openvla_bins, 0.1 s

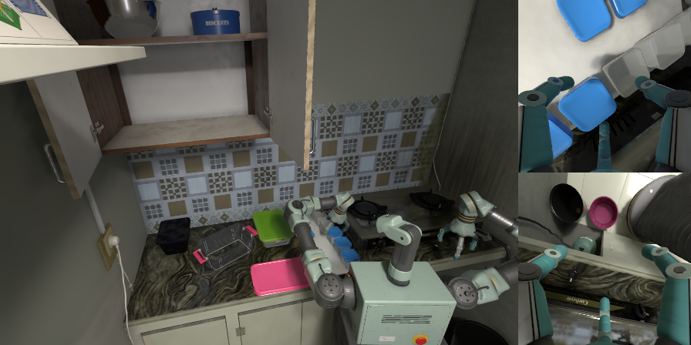R 874 334 1188, 4 90 43, -100 2 6, 118, tips 0 -67 147, 58 34 146, -58 34 146. L 408 301 1481, -4 70 71, -21 -70 68, 99, tips 0 57 147, 49 -29 147, -49 -29 147. Base. Camera 1864, -4 -90 -43

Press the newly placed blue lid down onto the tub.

128 128 128 128 128 128 211 128 128 128 128 128 128 128 128 128 126 117 122 128 132 132 177 128 128 128 128 128 128 128 128 128 128 128 128
